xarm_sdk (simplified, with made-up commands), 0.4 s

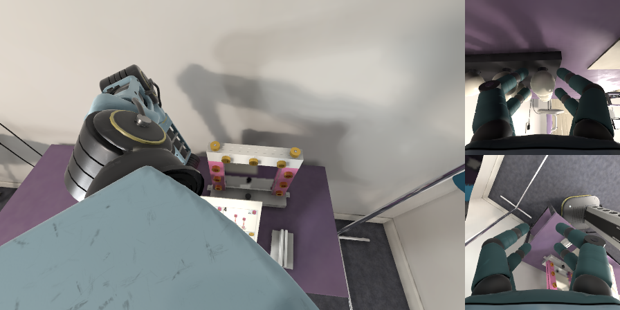R 463 -260 1120, 0 0 -100, -100 9 0, 39, tips 18 -27 131, 19 28 131, -19 27 131, -19 -27 131. L 95 530 784, -44 47 -77, -72 -69 0, 41, tips 19 29 131, 19 -29 131, -19 -29 131, -19 29 131. Base. Head 52 56. Camera 97 57 1540, 34 44 -83, 79 -61 0
right.set_servo_cartesian([463.4, -259.7, 1120.2, 179.7, -0.2, -95.2])
right.set_gripper_position(295)
right.move_thumb(18.2, -27.4, 131.2)
right.move_index(18.6, 27.6, 130.9)
right.move_middle(-18.6, 27.2, 130.9)
right.move_ring(-18.6, -27.2, 130.8)
left.set_servo_cartesian([95.2, 529.8, 784.1, 180.0, 40.1, -46.4])
left.set_gripper_position(315)
left.move_thumb(19.0, 28.8, 130.9)
left.move_index(18.6, -28.7, 131.0)
left.move_middle(-18.6, -28.9, 131.2)
left.move_ring(-18.6, 28.9, 131.1)
base.move(0.0, 0.0, 0.0)
head.move(52.1, 56.0)

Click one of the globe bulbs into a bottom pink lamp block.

right.set_servo_cartesian([463.5, -259.7, 1120.1, 179.7, -0.2, -95.2])
right.set_gripper_position(294)
right.move_thumb(18.0, -27.5, 131.2)
right.move_index(18.6, 27.3, 130.9)
right.move_middle(-18.6, 27.5, 131.0)
right.move_ring(-18.6, -27.5, 130.9)
left.set_servo_cartesian([95.3, 529.3, 783.4, 180.0, 39.9, -46.5])
left.set_gripper_position(236)
left.move_thumb(19.0, 23.8, 130.9)
left.move_index(18.6, -23.7, 131.0)
left.move_middle(-18.6, -23.9, 131.2)
left.move_ring(-18.6, 23.9, 131.1)
base.move(-0.1, 0.0, 0.0)
head.move(51.9, 56.0)
